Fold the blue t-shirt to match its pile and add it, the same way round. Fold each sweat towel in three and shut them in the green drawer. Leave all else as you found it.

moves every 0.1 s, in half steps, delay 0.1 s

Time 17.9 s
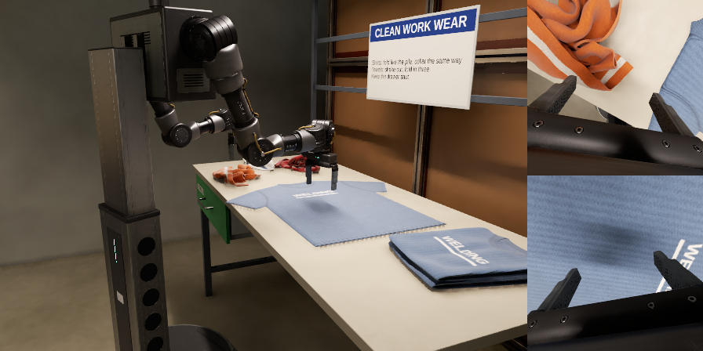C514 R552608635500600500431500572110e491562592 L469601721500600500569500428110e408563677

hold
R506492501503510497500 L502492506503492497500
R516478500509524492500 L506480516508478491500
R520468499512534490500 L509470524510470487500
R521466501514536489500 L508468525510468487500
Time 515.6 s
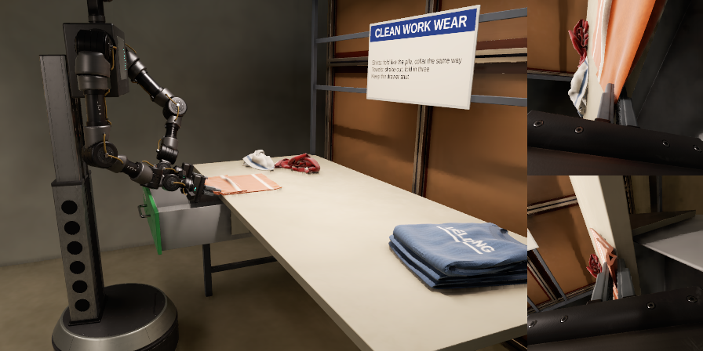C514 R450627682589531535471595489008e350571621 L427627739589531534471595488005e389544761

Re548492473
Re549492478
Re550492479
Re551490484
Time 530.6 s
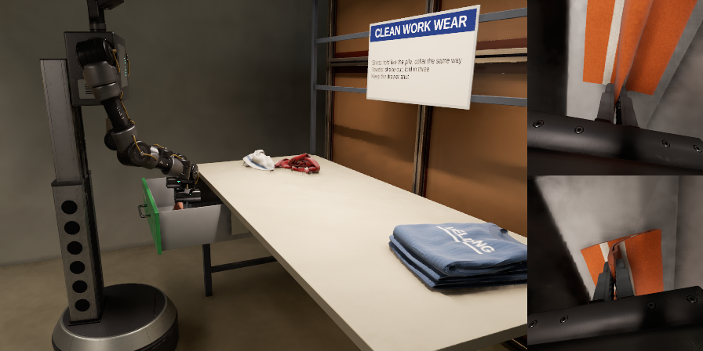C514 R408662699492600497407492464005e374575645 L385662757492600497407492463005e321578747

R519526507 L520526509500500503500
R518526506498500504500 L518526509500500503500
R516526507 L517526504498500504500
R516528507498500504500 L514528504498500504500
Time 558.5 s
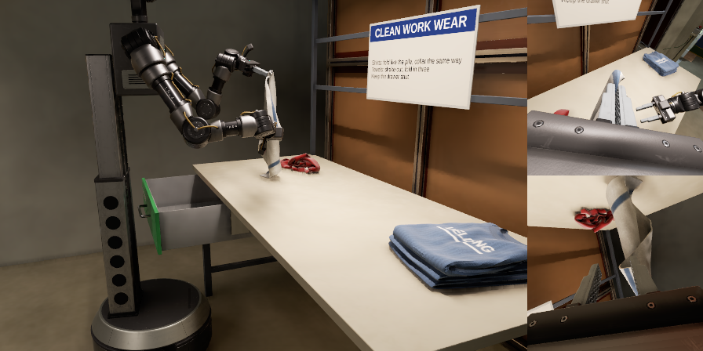C514 R509572702519536591402500520044e438553622 L502505751581536453450500414003e430544760

hold
hold
hold
hold
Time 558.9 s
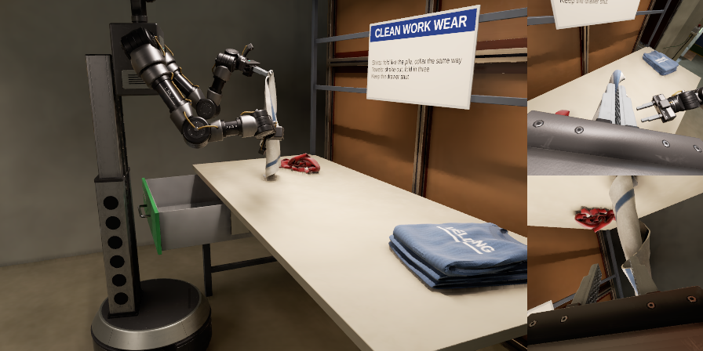C514 R509572702519536591402501520044e438553622 L502505750580536453449500414003e430544760

hold
hold
hold
hold
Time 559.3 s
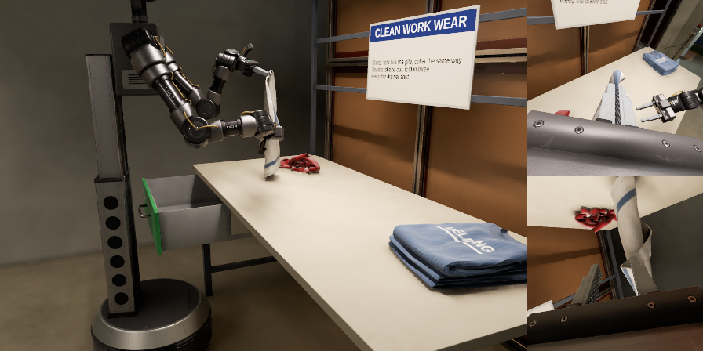C514 R509572702519536591402501520044e438553622 L502505750580536453449500414003e430544760

hold
hold
hold
hold
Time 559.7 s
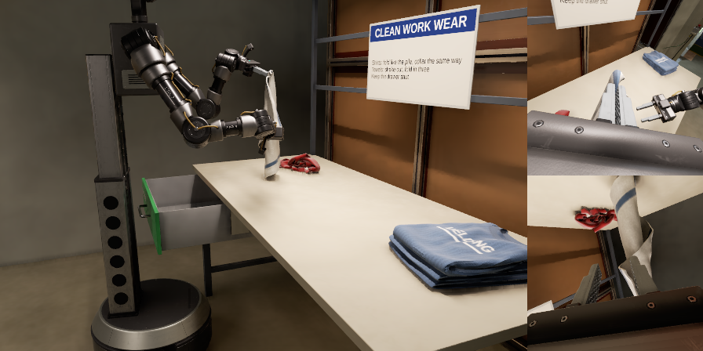C514 R509572702519536591402500520044e438553622 L502505750580536453449500414003e430544760

hold
hold
hold
hold
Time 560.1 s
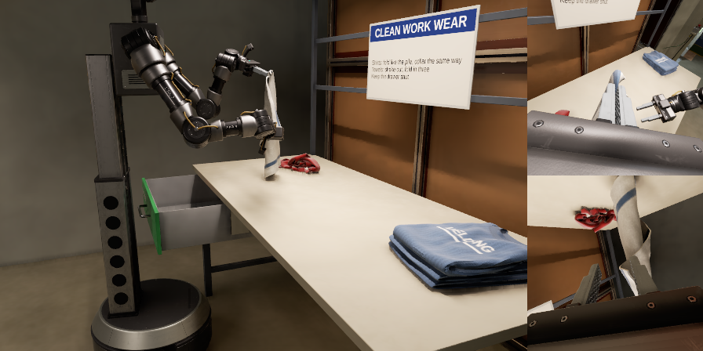C514 R509572702519536591402500520044e438553622 L502505750580536453449500414003e430544760

hold
hold
hold
hold
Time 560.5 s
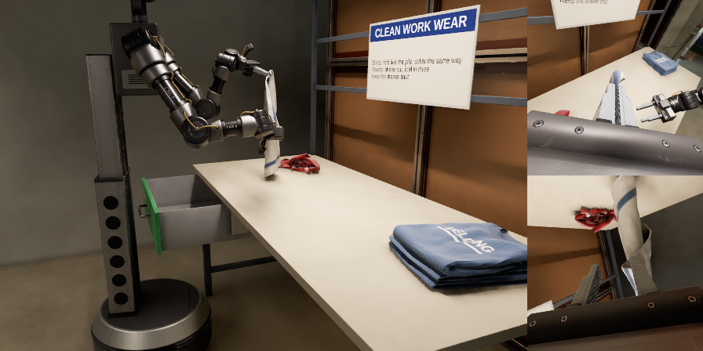C514 R509572702519536591402500520044e438553622 L502505750580536453449500414003e430544760

hold
hold
hold
hold
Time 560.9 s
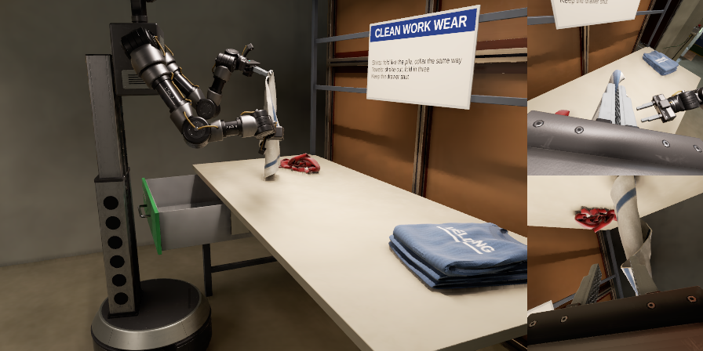C514 R509572702519536591402500520044e438553622 L502505750580536453449500414003e430544760

hold
hold
hold
hold
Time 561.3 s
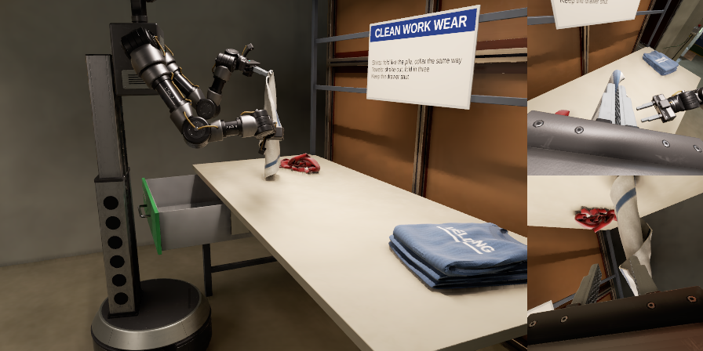C514 R509572702519536591402500520044e438553622 L502505750580536453449500414003e430544760

hold
hold
hold
hold
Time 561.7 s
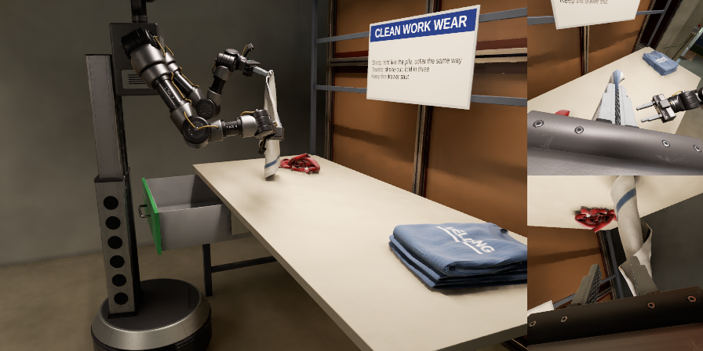C514 R509572702519536591402500520044e438553622 L502505750580536453449500414003e430544760

hold
hold
hold
hold
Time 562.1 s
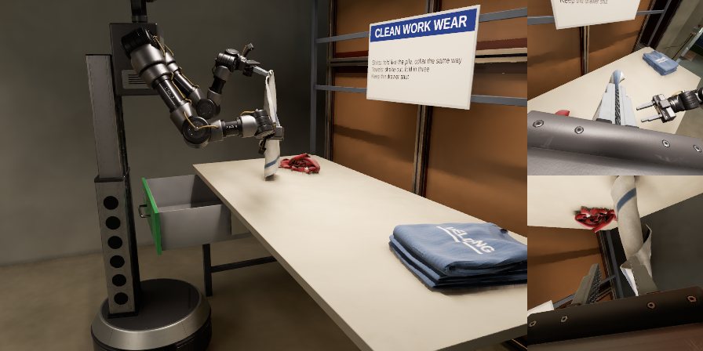C514 R509572702519536591402500520044e438553622 L502505750580536453449500414003e430544760

hold
hold
hold
hold
Re505494488
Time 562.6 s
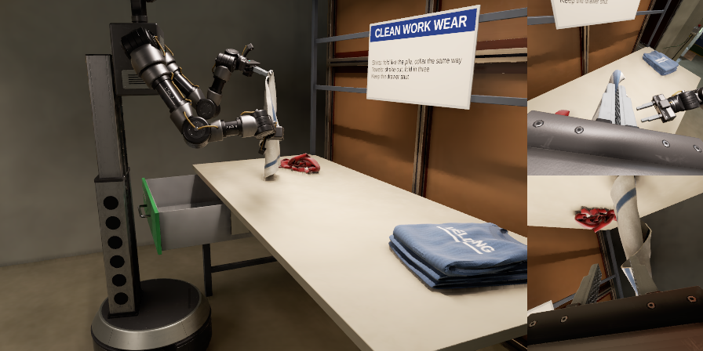C514 R509572702519536591402500520044e438553622 L502505750580536453449500414003e430544760

Re509486470
Re511478457
Re513476456
Re512474459
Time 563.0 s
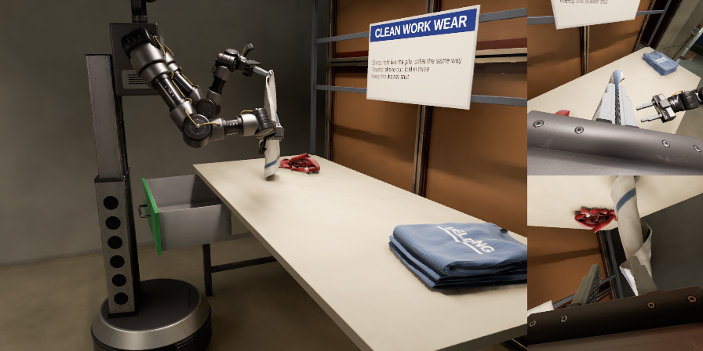C514 R509572702519537591402500520044e439550617 L502505750580536453449500414003e430544760

R498500501500500500490e516468450
R494494508500508500500e495488465
R483490520501520502500e461524491
R475484529503528500500
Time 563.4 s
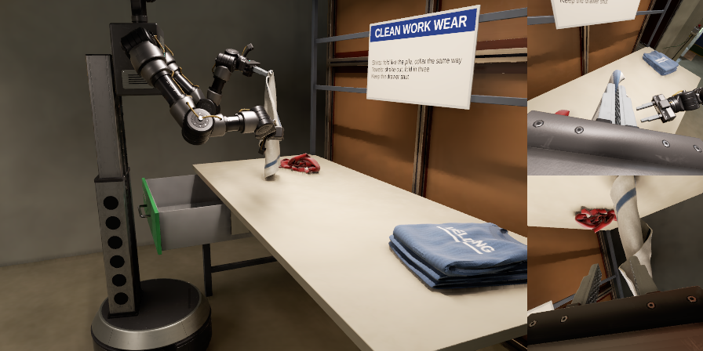C514 R509572702519537591402500521044e440546609 L502505750580536453449500414003e430544759

R474480532502530499500
R474480532502530499500
R476482530502532499500
R475484529502532499500
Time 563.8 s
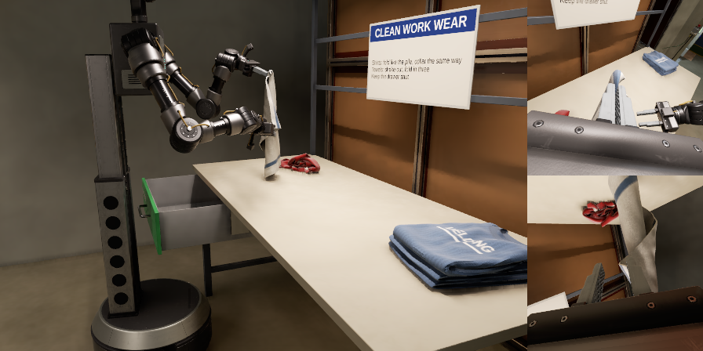C514 R503568709539536585409500542034e429555611 L502504750580536453449500414003e430544759

R476482528502530499500
R482484528502530499500
R491486530503532497500
R497488531503532497500
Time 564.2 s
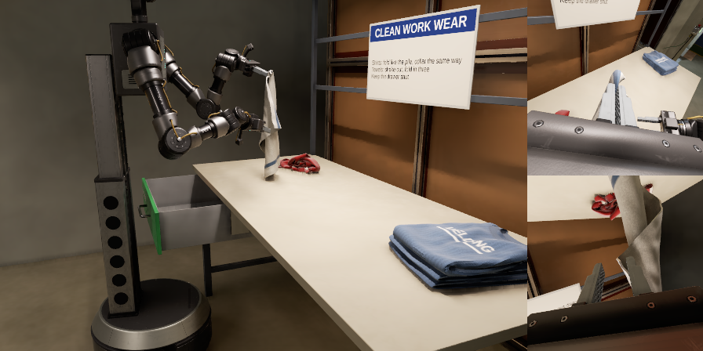C514 R499565714555535576419500558034e417563620 L502505750580536453449500414003e430544760

R499488530502532499500
R500488528500532497500
R497488528500532497500
R497488528500532497500
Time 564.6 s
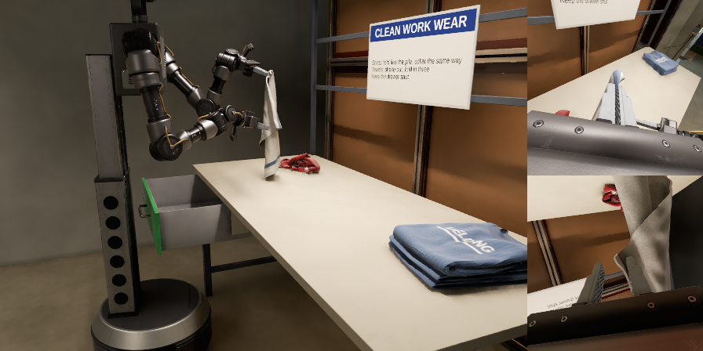C514 R498562721573533560436500577034e404569638 L502505750580536453449500414003e430544760

R497490528502532499500
R498494520500524497500
hold
hold
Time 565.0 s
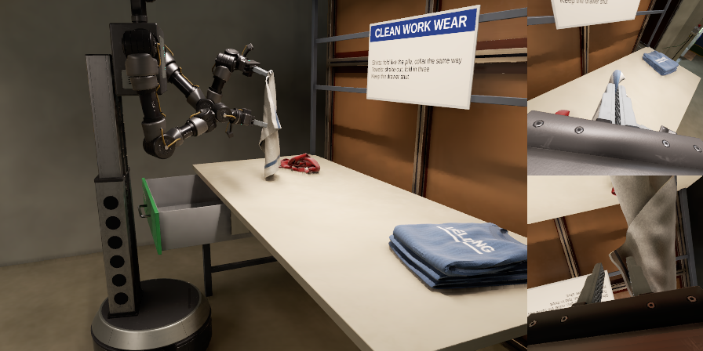C514 R497560726584532545453499588034e394569659 L502505751580536453449500414003e430544760

hold
hold
R498498501500500500500
hold
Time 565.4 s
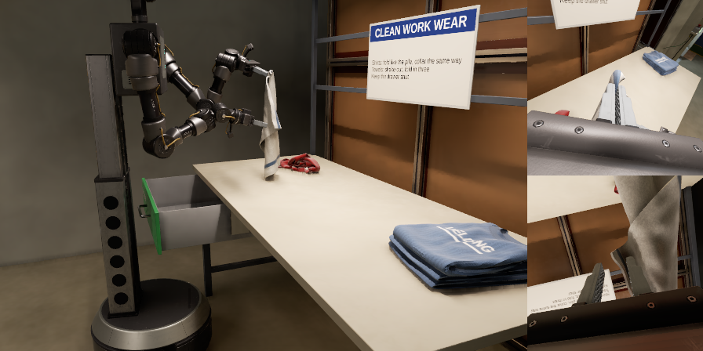C514 R498560726584531544454500589034e393569660 L502505750580536453449500414003e430544760

hold
hold
hold
hold
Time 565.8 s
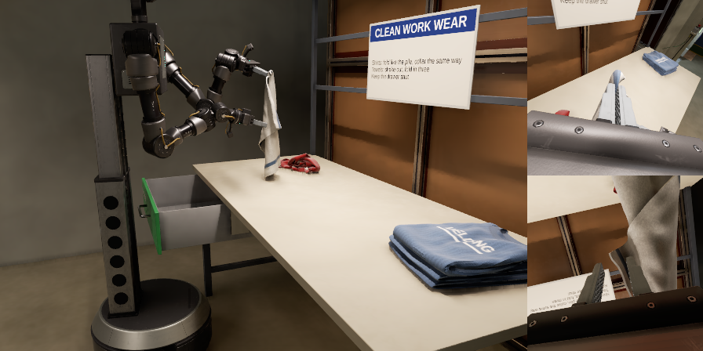C514 R497560726584531544454500589034e393569660 L502505751580536453449500414003e430544760

R500500500
hold
hold
hold
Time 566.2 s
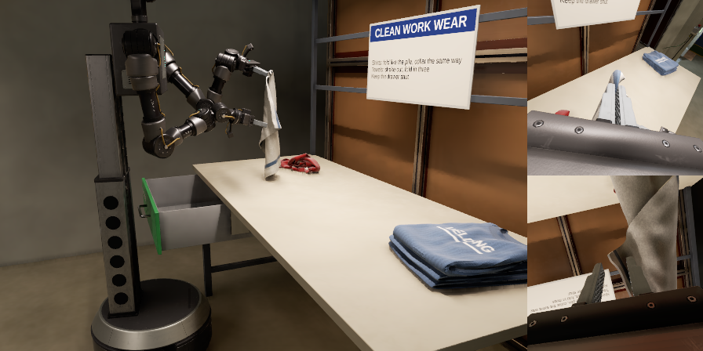C514 R498560726584531544454500589034e393569660 L502505750580536453449500414003e430544760

hold
hold
hold
hold
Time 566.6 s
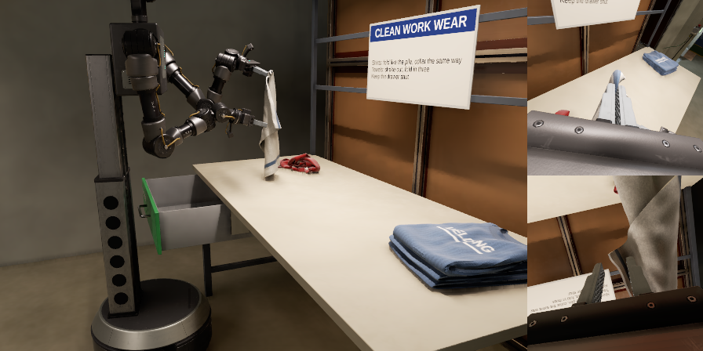C514 R498560726584531544454500589034e393569660 L502505750580536453449500414003e430544760

hold
hold
hold
hold
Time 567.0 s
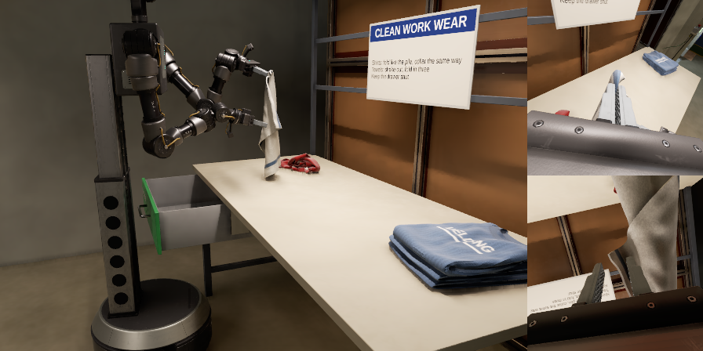C514 R498560726584531544454500589034e393569660 L502505750580536453449500414003e430544760

hold
hold
hold
hold
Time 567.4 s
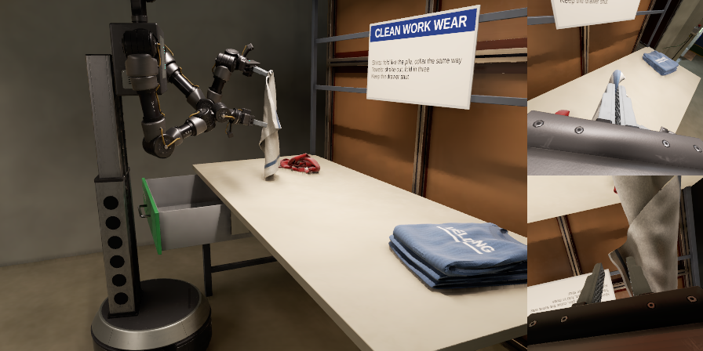C514 R498560726584531544454500589034e393569660 L502505750580536453449500414003e430544760

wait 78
R518498503500484500500
R538496505500470500500
R548498499500462500500
R547502500500464500500
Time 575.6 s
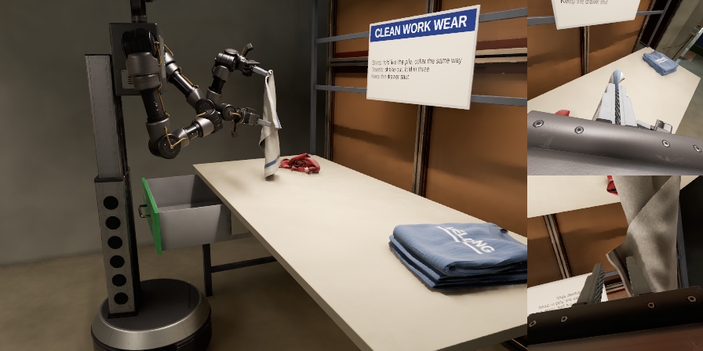C514 R502559727578531554443500582034e401569653 L502504751581536453449500414003e430544760

R540504514500472503500
R531506531500484503500
R529506541500492500500
R528506540500494500500
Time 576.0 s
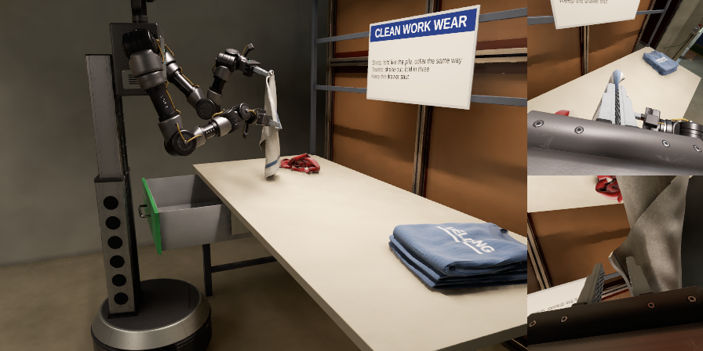C514 R511561731568532566430499572034e418566644 L502505750580536453449500414003e430544760

R521504522
R508502506500498500500
hold
R499498498500500500466
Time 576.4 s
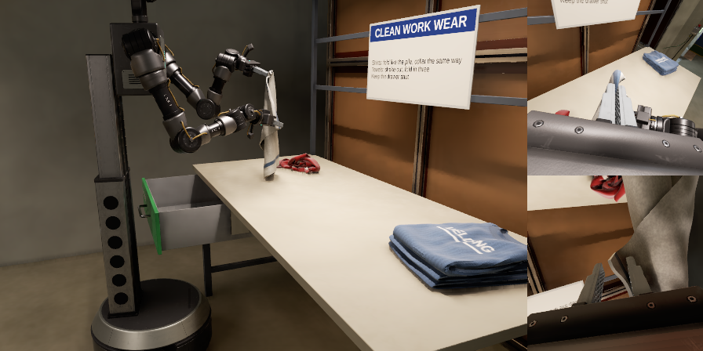C514 R514561735566532568429500570034e422564648 L502505750580536453449500414003e430544760

hold
R498500501
hold
hold
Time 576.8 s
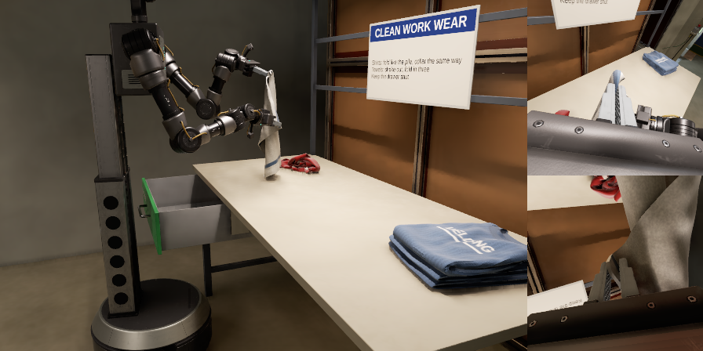C514 R514561735567532568429500570007e422564648 L502505751580536453449500414003e430544760

hold
hold
hold
hold
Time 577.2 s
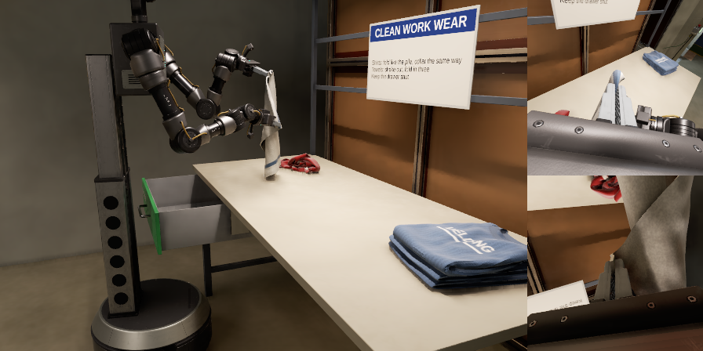C514 R514561735566532568429500570003e422564648 L502505750580536453449500414003e430544760

hold
hold
hold
hold
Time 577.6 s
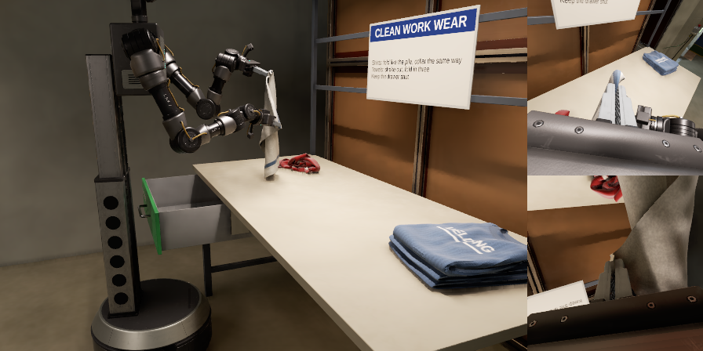C514 R514561735566532568429500570003e422564648 L502505750580536453449500414003e430544760

hold
hold
hold
hold
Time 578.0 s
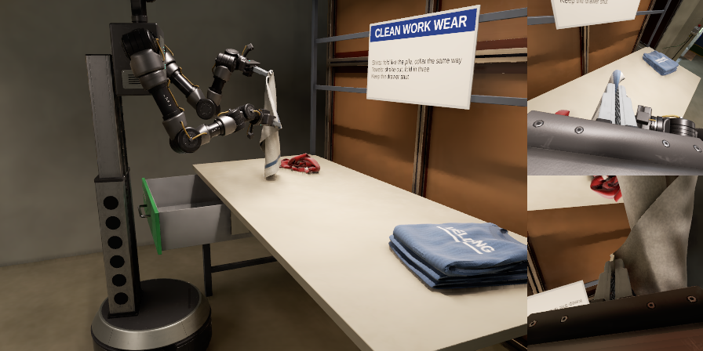C514 R514561735566532568429500570003e422564648 L502505750580536453449500414003e430544760

hold
hold
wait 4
R502488493491498492500 L499496506491490505500
R506476485483498486500 L497494513481482508500
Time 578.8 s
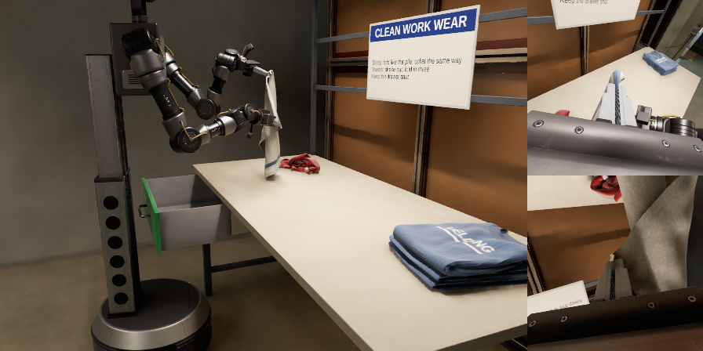C514 R514561735566532568429500570003e422564648 L502505750580536453449500414003e430544760

R509470482480498483500 L497494515478478508500
R509470482480498483500 L498496517476476509500
R509470482482498481500 L500496516476476509500
R507470484482498481500 L500494516475476508500
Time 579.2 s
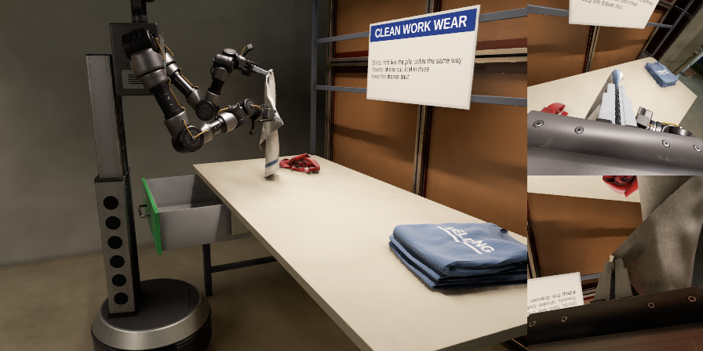C514 R516556732569533565429516568003e426563644 L502504753585535460463484408003e429546762

R507470484480498483500 L499494514475476508500
R509468482479498481500 L497496515475476510500
R507470484479498481500 L496496517475476510500
R507470484480498483500 L497496518475476508500
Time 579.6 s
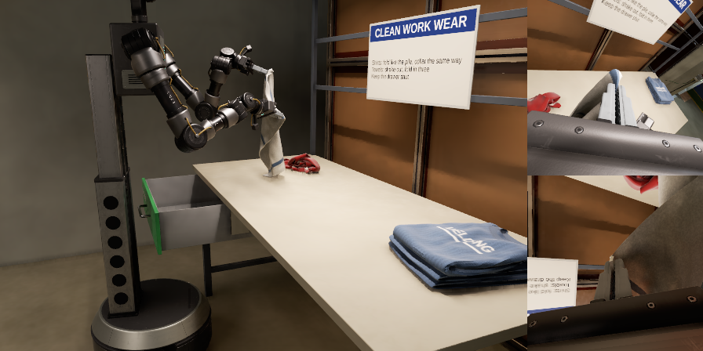C514 R517550728572532561431535563003e429561641 L502503756589534469481466408003e427547768

R508462485479498484500 L500494518474476506500
R510458487476498484500 L501494517470476504500
R511456488476498484500 L502494519470476504500
R511454488476498484500 L502494519471478503500
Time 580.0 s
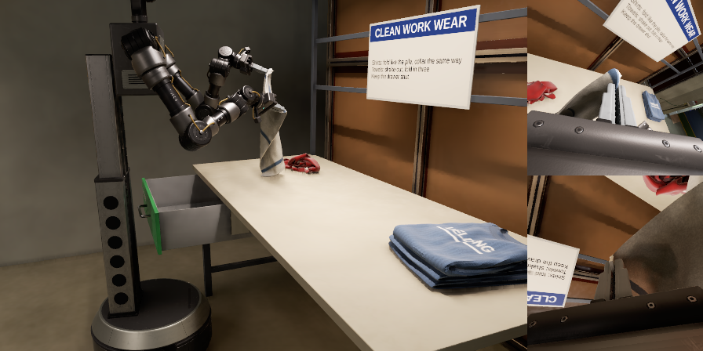C514 R519542725575532557435552555003e435558638 L502502760592534478498448414003e426548776

R510454490476498484500 L504494520471478503500
R510456490476498484500 L502496519471476503500
R511454488476500484500 L501494520471476503500
R510452490476500484500 L501494520470476501500
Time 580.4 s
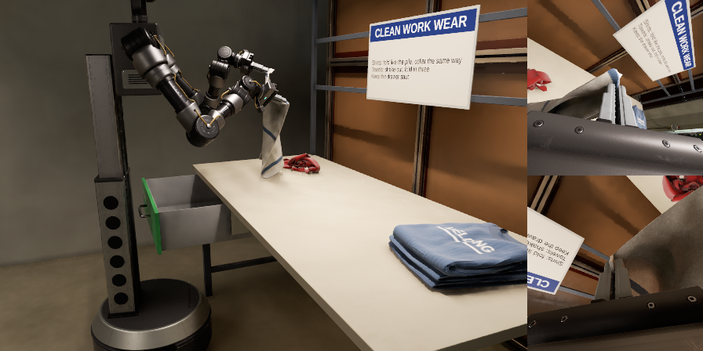C514 R521533723578532553442568544003e442553636 L503501764594532487513432428003e425548787

R510454490476498484500 L501494517468476503500
R511454488476498484500 L501496517470478504500
R511454494476498486500 L501496517470480501500
R510454497476498486500 L504496515470480499500
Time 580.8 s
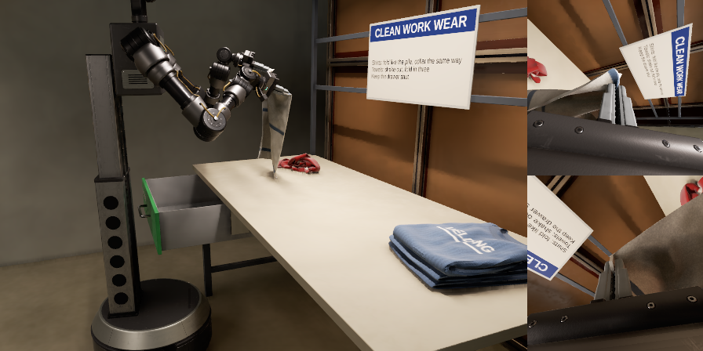C514 R523523720582532548450581531003e449547635 L503500768595532497526420446003e425543803

R510454497476498486500 L506496516472480497500
R509456498475496489500 L506498516472480497500
R508454501475496489500 L506496513472480497500
R510454500474498488500 L506496516472480497500
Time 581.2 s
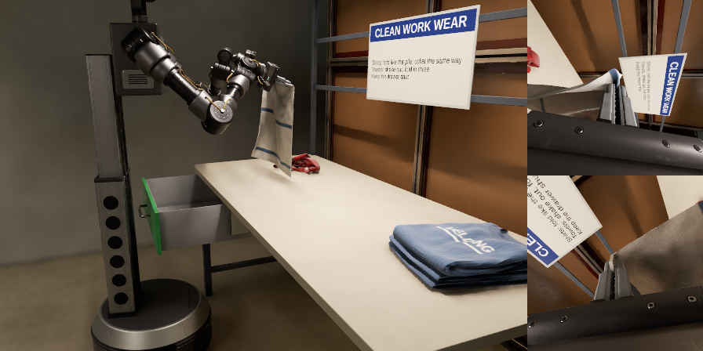C514 R526514720584532544458589515003e455541638 L504499771595531504531410468003e425536814

R510454497476498486500 L504498515472480497500
R510454497477498488500 L506498513472480497500
R509454498475498489500 L506496513472480497500
R509456498475498489500 L506498513472482497500
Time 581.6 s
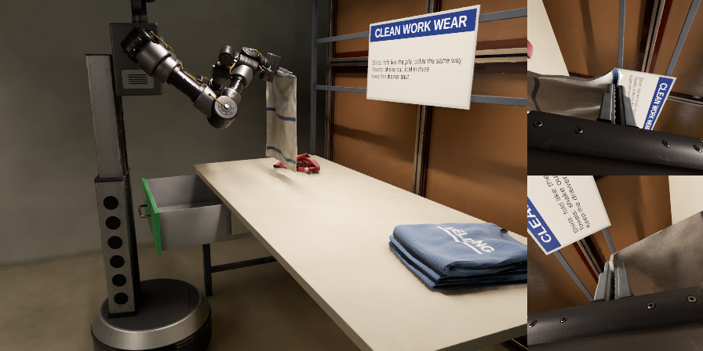C514 R528504719586532540466594498003e460537645 L506499775594531512532406490003e426527823

R504472499 L503498510483488498500
R502488499495500497500
hold
hold
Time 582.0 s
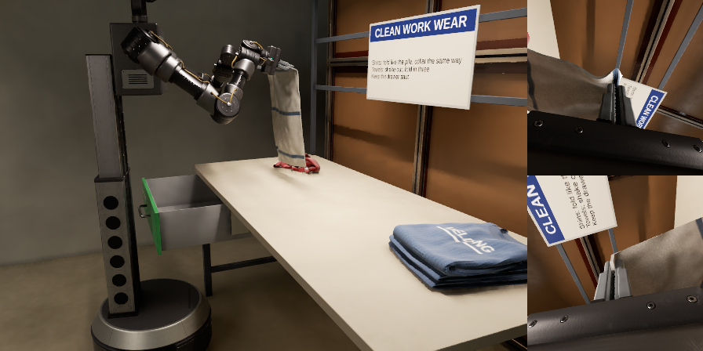C514 R529498720587532537471595487003e461534651 L507498777594531516531405505003e427523825

hold
L498500501
hold
hold
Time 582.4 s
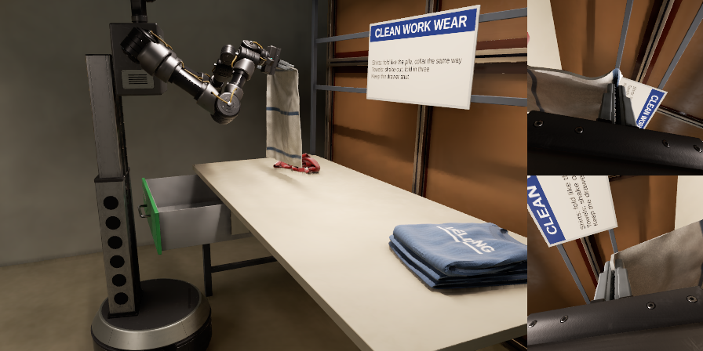C514 R529498719587532537471595487003e461534650 L507498776594531516531405505003e427523825

L500500500498500501500
hold
hold
R500500500 L498498501
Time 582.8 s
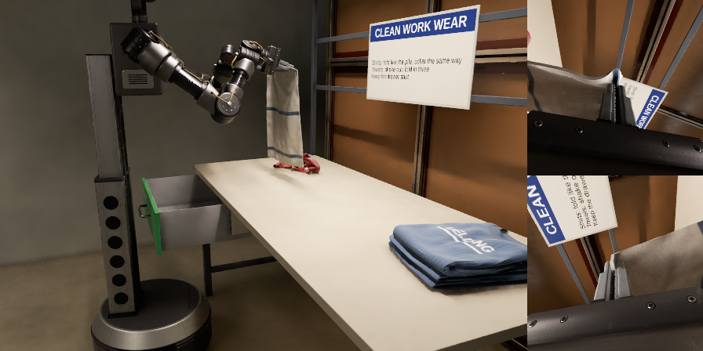C514 R529498719587532537471595487003e461534650 L507499776593532516532405505003e427524824

hold
hold
hold
hold
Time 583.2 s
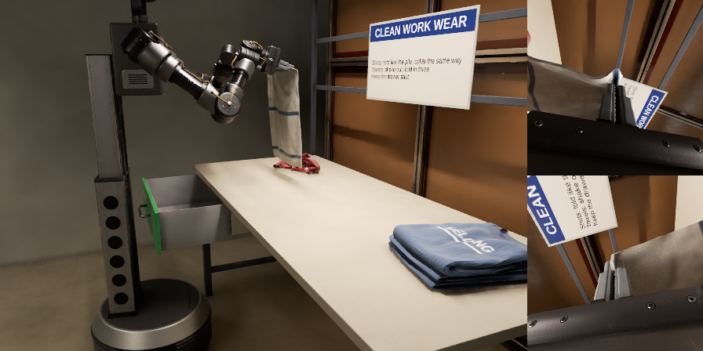C514 R529498719587532537471595487003e462534650 L506498777593532516532405505003e427524825

hold
hold
hold
hold
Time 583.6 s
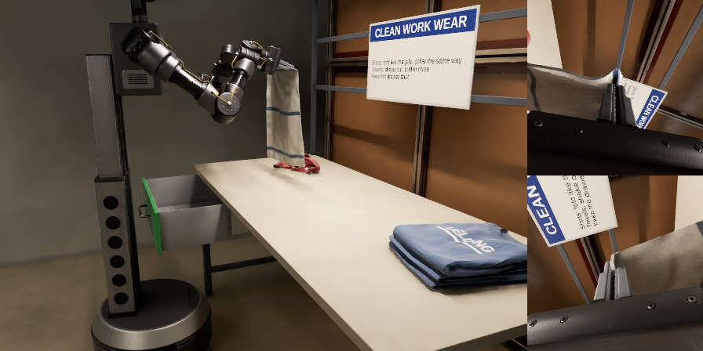C514 R529498719587532537471595487003e462534650 L506498776593532516532405505003e427524825

hold
hold
hold
hold
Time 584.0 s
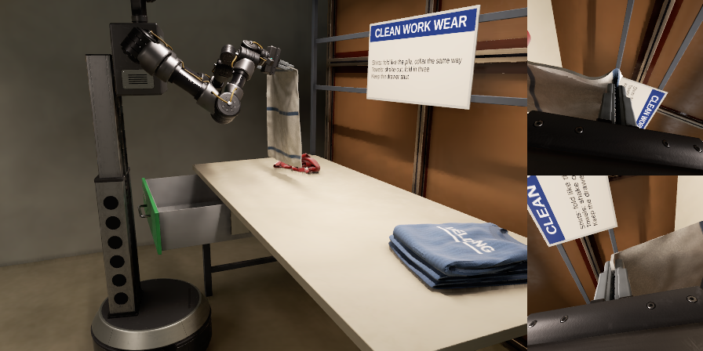C514 R529498719587532537471595487003e462534650 L506498777593532516532405505003e427524825

hold
hold
hold
hold
